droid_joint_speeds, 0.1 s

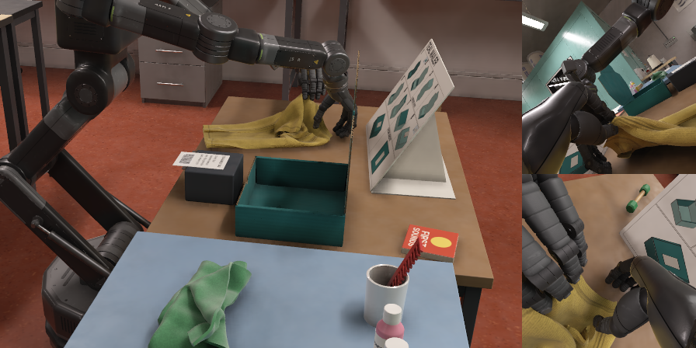R joints 76 1 -79 26 89 -64 -8, 613 -24 805, -40 1 -92, 77 55 -33, 55, tips 15 11 124, 21 81 125, 4 82 125, -13 83 122, -27 84 109. L joints 44 22 -41 61 132 -59 -94, 551 18 873, 14 -79 -60, -10 59 -80, 0, tips 14 -39 125, 22 -50 126, 3 -49 126, -12 -47 121, -27 -49 110. Torso joints 285. Base. Camera 685 -1744 1468, -13 89 -43, 99 16 3

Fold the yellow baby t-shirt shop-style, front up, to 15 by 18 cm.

[-0.01, 0.00, 0.00, 0.00, 0.00, 0.00, 0.00, 0.43, 0.000, 0.000, 0.000, 0.000, 0.000, 0.000, 0.000, 0.000, 0.000, 0.000, 0.000, 0.000, 0.000, 0.000, 0.000, -0.01, 0.01, 0.00, 0.03, 0.00, 0.01, 0.02, 1.00, 0.000, 0.000, 0.000, 0.000, 0.000, 0.000, 0.000, 0.000, 0.000, 0.000, 0.000, 0.000, 0.000, 0.000, 0.000, 0.000, 0.000, 0.000, 0.00]
